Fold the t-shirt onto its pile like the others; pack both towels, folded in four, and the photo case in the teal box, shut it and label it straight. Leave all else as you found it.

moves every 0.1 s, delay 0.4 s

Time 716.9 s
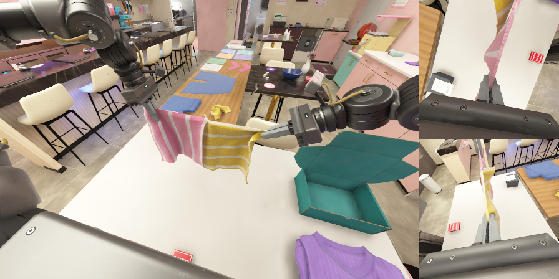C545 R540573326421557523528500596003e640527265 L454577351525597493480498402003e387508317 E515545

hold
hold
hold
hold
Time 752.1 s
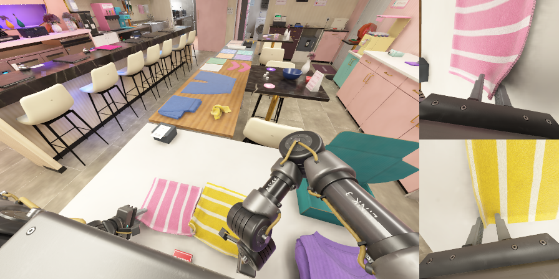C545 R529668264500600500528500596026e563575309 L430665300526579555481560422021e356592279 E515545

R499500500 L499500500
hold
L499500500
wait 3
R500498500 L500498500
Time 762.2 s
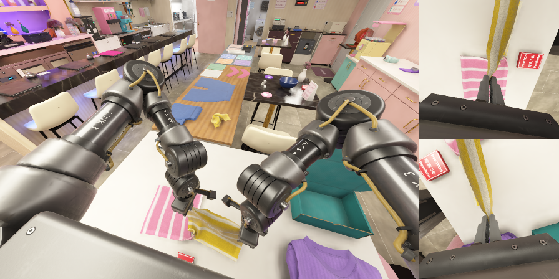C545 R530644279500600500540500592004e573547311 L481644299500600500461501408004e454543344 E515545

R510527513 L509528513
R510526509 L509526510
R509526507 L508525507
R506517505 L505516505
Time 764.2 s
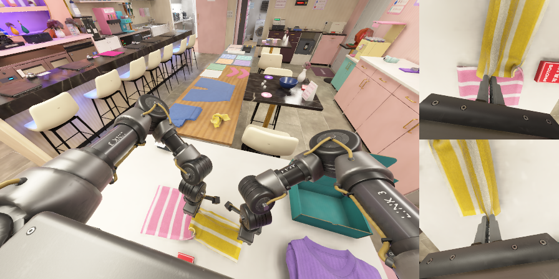C545 R534672284500600500540500592004e583572308 L485671304500600500461500408004e451567344 E515545

R495515488 L495515489
R496514490 L496514490e494521495
R496513491 L496514491e490524494
R496513492 L495514492e490522494
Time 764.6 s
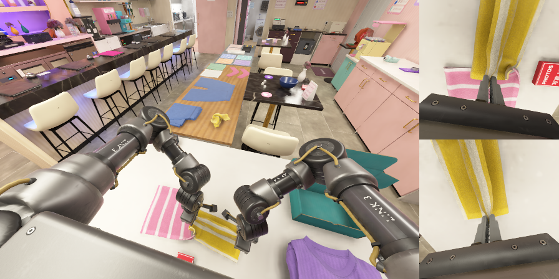C545 R532678278500600500540500592004e579580307 L483676299500600500461500408004e450576342 E515545

R496512493 L496512493
R498508495 L498507495
hold
L500500500
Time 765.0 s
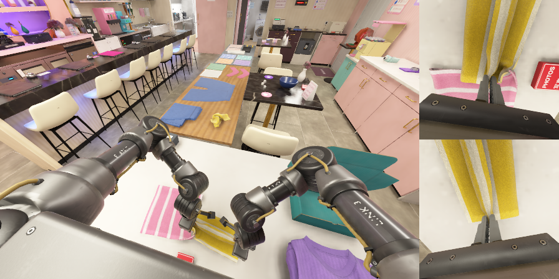C545 R530683274500600500540500592004e576586305 L481682295500600500461500408004e448585340 E515545

hold
hold
hold
R500500500500500500510 L500500500500500500510
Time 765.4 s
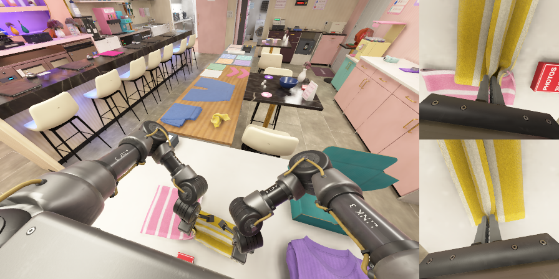C545 R529686273500600500540500592004e574589304 L480685294500600500461500408004e447589339 E515545

R500500500500500500509 L501500500500500500508
hold
hold
hold
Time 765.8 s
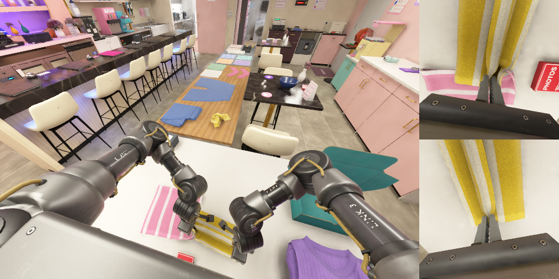C545 R529686273500600500540500592004e575589304 L480685294500600500461500408004e447589339 E515545

hold
hold
hold
hold
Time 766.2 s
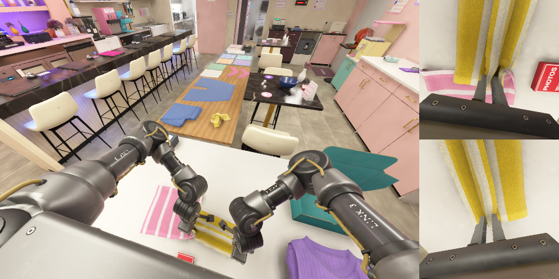C545 R529686273500600500540500592013e574589304 L480685294500600500461500408012e447589339 E515545

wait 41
R500499500500500500513 L500499500500500500513
hold
R500497500500500500527 L500497500500500500528
R500496500 L500496500
R500494500500500500526 L500494500500500500519
R500491500 L500491500
R500487500 L500487500
R500483500e494484506 L500483499
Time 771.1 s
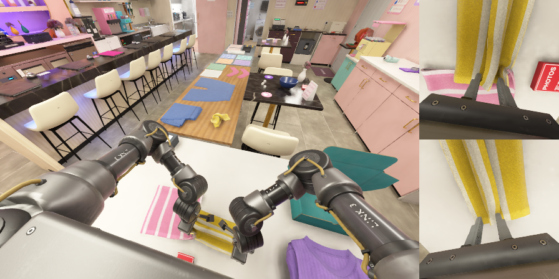C545 R529685273500600500540500592036e574589304 L480684294501600500461500408040e447588339 E515545

R500480500 L500480499
R500476500 L500476500
R500475500 L500475500
R500483499 L499482500
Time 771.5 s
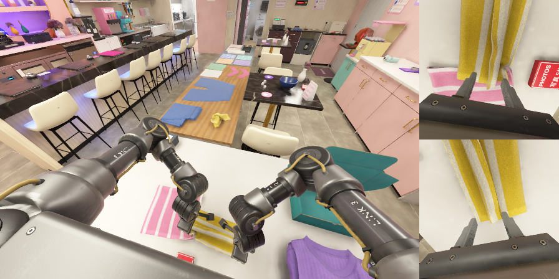C545 R529681273500600500540500592055e574586305 L480680294501600500461500408054e448586340 E515545

R500493499
hold
hold
hold
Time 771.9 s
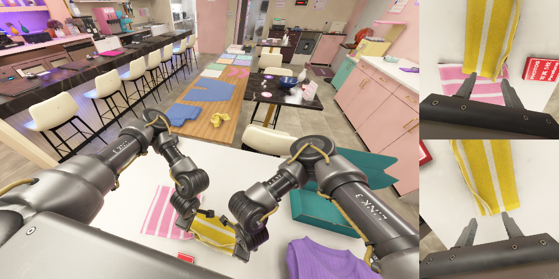C545 R529672273500600500540500592055e572578308 L480670294501600500461500408054e450578342 E515545

hold
hold
B498500504
B493500516
B487500533
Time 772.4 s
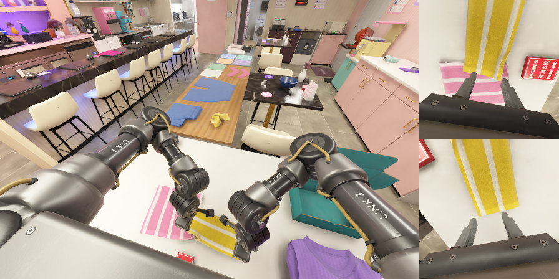C545 R529671273500600500540500592055e571576308 L480670294500600500461500408054e451577342 E515545

B480499550
B475499561
R498499499 B472498567
R499500499500499500500 B472498567
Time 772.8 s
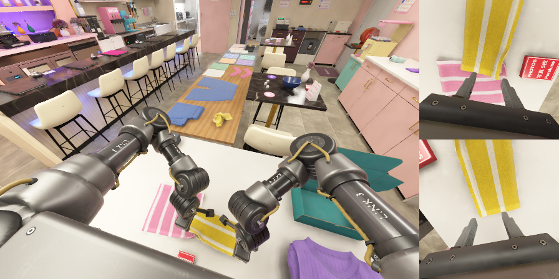C546 R529671272500600500540500592055e572576307 L480670293500600500461500408054e452577343 E515545

R501500500 B474498562
L501500500 B478499552
B484499539
L501500501 B490499524
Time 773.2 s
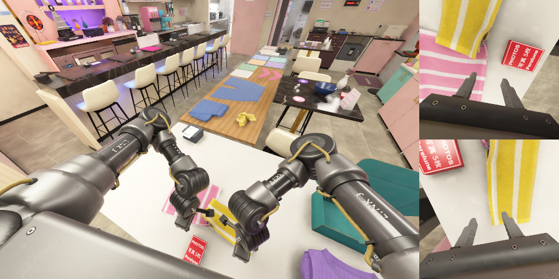C545 R529671273500600500540500592055e575576308 L480670294501600500461500408054e455577345 E515545

hold
L502500502
hold
R501500500 L501500500
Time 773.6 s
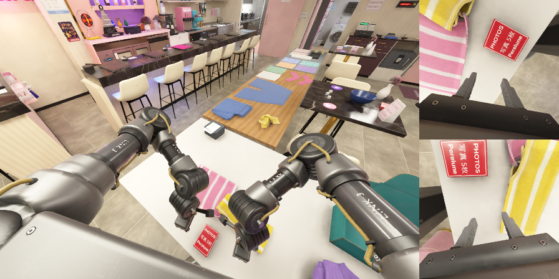C545 R529671273500600500539500592055e573576309 L480670294501600500461500408054e453577344 E515545

hold
hold
hold
hold
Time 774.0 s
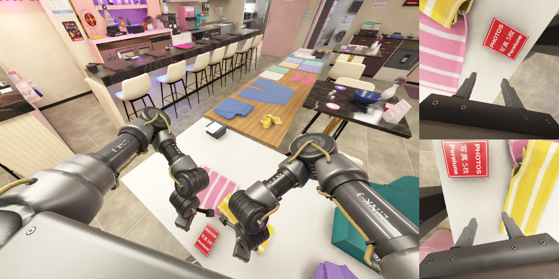C545 R529671273500600500539500592055e571576308 L480670294500600500461500408054e450577342 E515545

R502500517500501500500 L503501519500501500500
R503500534500503500500 L504501538500502500500
R504500544500504500500 L505501551500503500500
R504501545500504500497 L505501551500504500497
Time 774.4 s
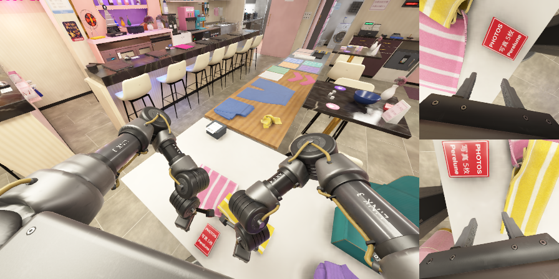C545 R529671273500600500539500592055e572576308 L480670294501600500461500408054e451577342 E515545

R504501545500503500500 L507501550500503500500e480487503
R504501543500503500500 L506501548500503500500e486488502
R504500542501503501500 L506501549500503500500e490488502
R504500543501504500500 L506501549501503500500
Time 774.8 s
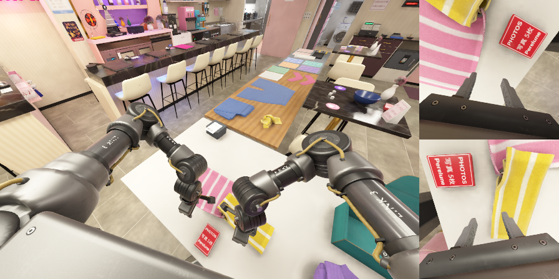C545 R530671286500600500543500590055e578574308 L482670308500600500458500409054e442573344 E515545

R503500544500504500500 L506501550501503500500
R503500543500504500497 L506501549501503499497
R504500543501503500500 L505501550500503499500
R504501543501503500500 L505501549500503500496
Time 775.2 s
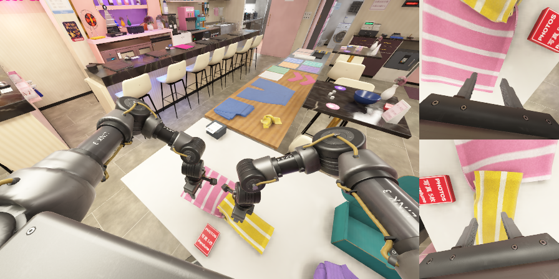C545 R532671303500600500547500589052e583570308 L484671328500600499454499411051e436569345 E515545

R503501543500503500500 L506501549501503500500e516496501
R503500543500504500497 L507501548501503500500
R504500543501504500500 L506501549501503500500
R504500540501503500500 L505501545500503500500
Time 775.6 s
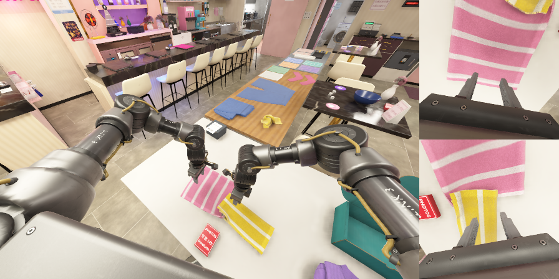C545 R534672321500600500551500586049e583568308 L487671348500600499450499413047e436567345 E515545

R502500526 L503500530
L502499512501501500500
R500500501
hold
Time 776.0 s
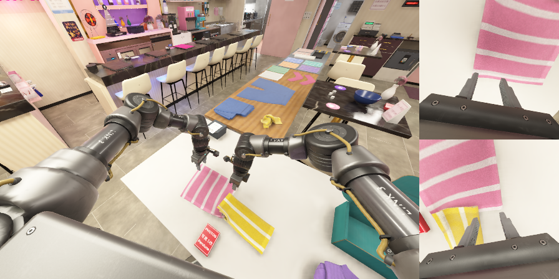C545 R535671338500600500555500583046e578568309 L489671368500600500446500416047e443566345 E515545

hold
R501517499500501500500 L499517500
R502532499500502500500 L499533500
R502537498 L499538500
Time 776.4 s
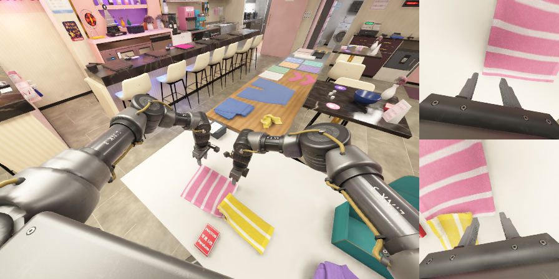C545 R535671343500600500556500583046e574568310 L490671373500600500445500417047e448567345 E515545

R501529499500501500500 L500529501
R500521499 L500521500
R500514499 L500514499
R500510499 L500510500
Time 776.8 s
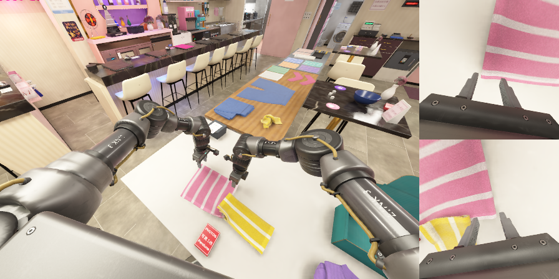C545 R536679343500600500557500582046e573573309 L490679373500600500445500416047e449571344 E515545

R500507500500500500494 L499507500500500500492
R499504499 L499503499
R498503498500500500488 L498503497500500500486
R498503497 L498503497
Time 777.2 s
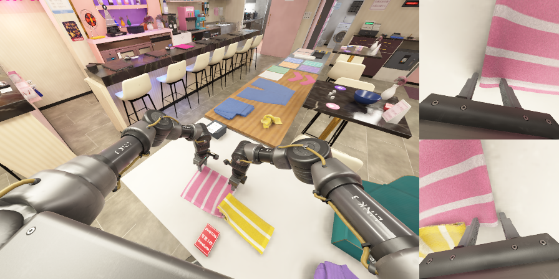C545 R536688342500600500558500582046e570580308 L490688373500600500445500416047e452579341 E515545

R498503497501500500491 L498502498500500500490
R498503496 L497502497500500500490
R498503497500500500495 L498502497500500500495
R498503496 L498502496
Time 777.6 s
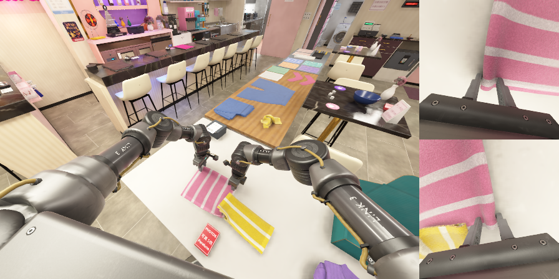C545 R536688342500600500558500582033e569581308 L489688373500600500445500416033e453580342 E515545

R498503496500500500492 L498503497500500500493
R498503496 L497502496
R497503496500500499493 L497502496500500500493
R497503495500500499493 L496502495500500500493e495497501
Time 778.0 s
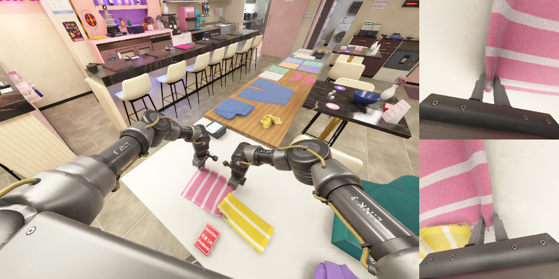C545 R535688341500600500557500582019e570581308 L488688372500600500445500416019e451580342 E515545

R496503494500500500494 L496502495500500500494
R497503495500500500494 L497502497500500500494
R499503497499500500495 L499502498500500500494
hold
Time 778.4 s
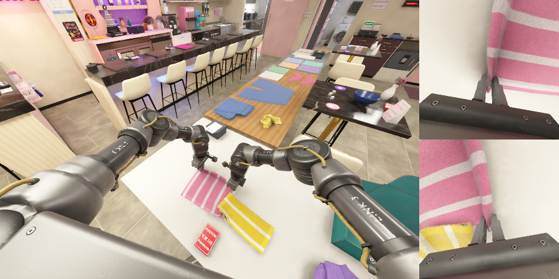C545 R534688340500600500557500582012e570581308 L487688370500600500445500416012e449579342 E515545

hold
hold
hold
hold
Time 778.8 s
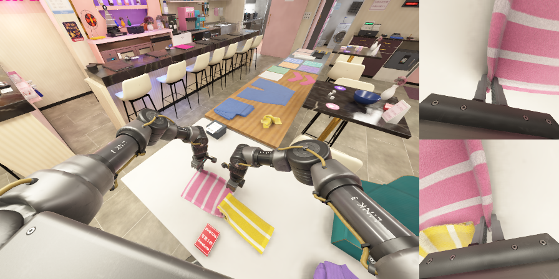C545 R533688339500600500557500582011e570581307 L487689369500600500445500416011e448579342 E515545

R499499499 L498499498
R498495500500499500500 L495495497499498500500
R495494502500497500500 L491494496500496500500
R493495503500495500500 L487495495500495500500
R489497504500493500500 L483496493500494500500
R487498505501492500500 L480497492500492500500
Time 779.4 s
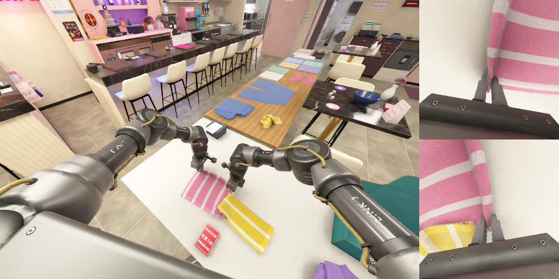C545 R533688338500600500557500582011e570581307 L486688369500600500445500416011e448578342 E515545

R486498505501491500500 L479499490500491500500
R487499505500492500500 L480500489500492500500
R488500504500492500500 L481500489500492500500
R488500503500493500500e487504498 L483500490499493500500
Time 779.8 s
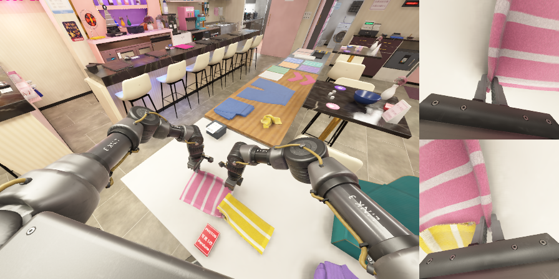C545 R529686339500600500551501586011e567580308 L481686366500600500452500412011e441577343 E515545

R492500502500495500500 L488500493499495500500
hold
hold
hold
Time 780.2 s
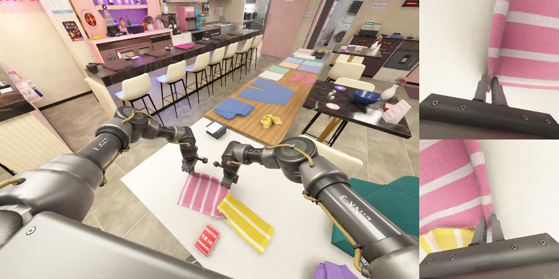C545 R524686341500600500540500591011e561580308 L473686362500600501463501407011e431576343 E515545

hold
hold
R499492497500497500500 L499492496500498500500
R499484494500493500500 L498484492500496500500
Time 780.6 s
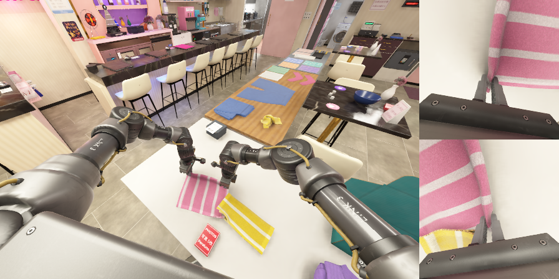C545 R523686342500600500538500593011e559581307 L471686361500600500466500406011e428576343 E515545

R498480492500493500500 L498480488501496500500
R497482490500496500500 L497482485e491486502
R496484487500498500500 L496484482500499500500
R496487484 L495486480
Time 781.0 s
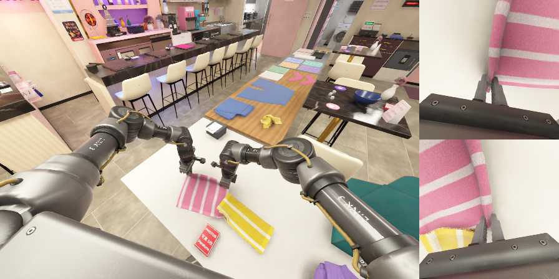C545 R523685341500600500535500594011e560580307 L471684360500600500467500406011e428576342 E515545

R496490482 L495489478
R495493480 L495492477
R496497479 L494497475
R496500479 L495502474
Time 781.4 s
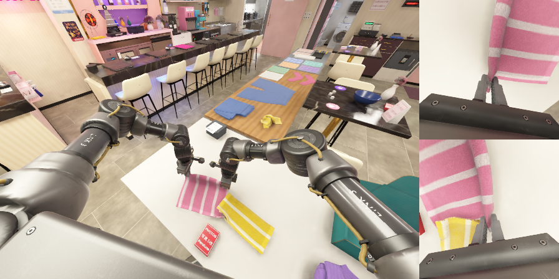C545 R521677337500600500530500596011e563574309 L469677354500600501470501405011e423570343 E515545

R497503479 L496506475
R497504480 L496509477
R498505483 L497511480
R498505486 L498511483
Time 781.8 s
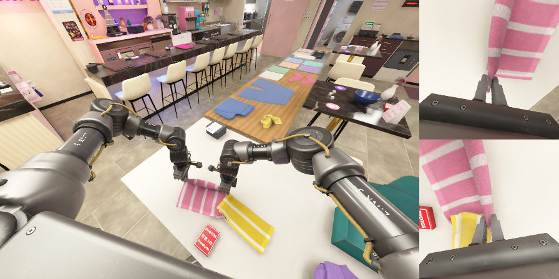C545 R520675329500600500529500596011e567572310 L467675345500600500470501405011e418569343 E515545

R499507488 L499512486
R499508489 L499514487
R500509491 L499515489
R500509493 L499515491e504508499
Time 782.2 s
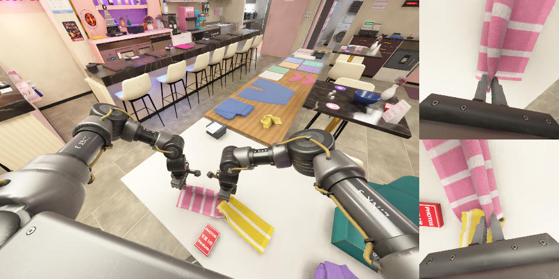C545 R518677321500600500529500596011e568573309 L465678336500600500470500404011e416572341 E515545

R501506496 L500510495e504504500
Le502502500
hold
R500500499
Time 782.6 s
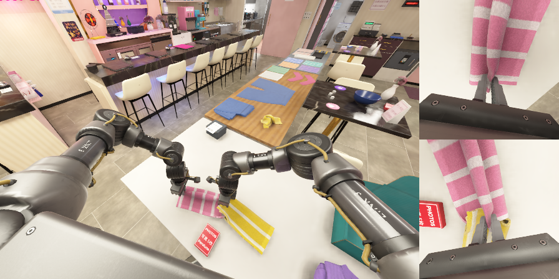C545 R518680317500600500529500596011e568576309 L465684331500600500470500404011e416577340 E515545

hold
hold
R499500498500500500510 L499500498500500500510
R499500496500500500520 L499500496500500500520
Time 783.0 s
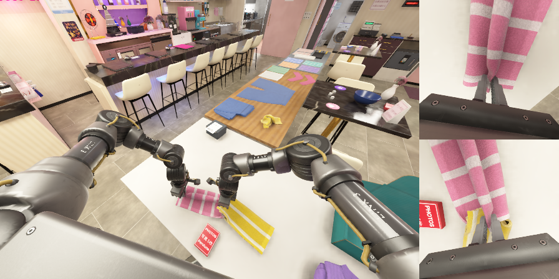C545 R518681317500600500529500596011e568577308 L465686330500600500470500404011e417578340 E515545

R498499494 L498499494
R498499493500500500519 L498499493500500500526
R498498493 L498498493
R499498492500500500514 L499498492500500500513
R498496492 L498496492
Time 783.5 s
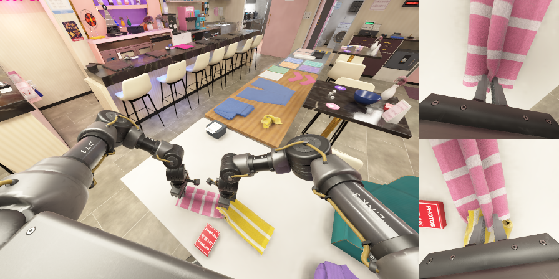C545 R518681316500600500529500596025e568577308 L465686329500600500470500404018e417579340 E515545

R498494491500500500509 L498494491500500500509
R497490491 L498490491
R498487492 L498487491
R499484493 L498483493
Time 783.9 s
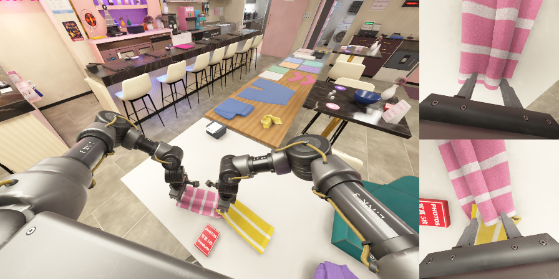C545 R517680313500600500529500596057e568577308 L464685327500600500470500404056e416579340 E515545

R499483495 L499479495
R499481496 L500473497
R500480498 L500470498
R500487499 L500479499
